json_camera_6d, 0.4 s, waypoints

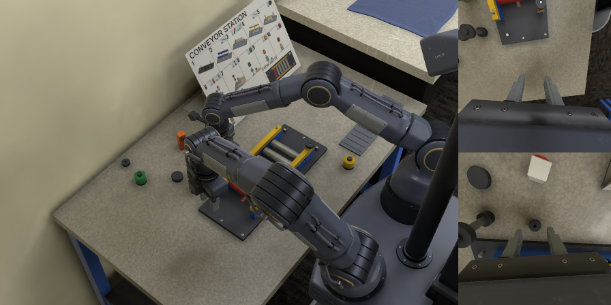R -30 22 1786, 3 64 77, 52 -67 53, 44. L -50 124 1494, 3 63 77, 60 61 -52, 35. Base. Camera 1447, -3 -63 -77
{"right": {"position": [-0.030, 0.022, 1.786], "rotation": [-0.853, -0.386, 0.350, 0.521, -0.668, 0.531], "gripper": 0.044}, "left": {"position": [-0.050, 0.124, 1.494], "rotation": [0.798, -0.482, 0.362, 0.602, 0.605, -0.521], "gripper": 0.035}, "base": [0.000, 0.000, 0.000]}

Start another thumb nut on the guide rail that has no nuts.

{"right": {"position": [-0.029, 0.047, 1.818], "rotation": [-0.852, -0.385, 0.354, 0.522, -0.669, 0.529], "gripper": 0.044}, "left": {"position": [-0.050, 0.123, 1.495], "rotation": [0.798, -0.482, 0.362, 0.602, 0.605, -0.521], "gripper": 0.035}, "base": [0.000, 0.000, 0.000]}
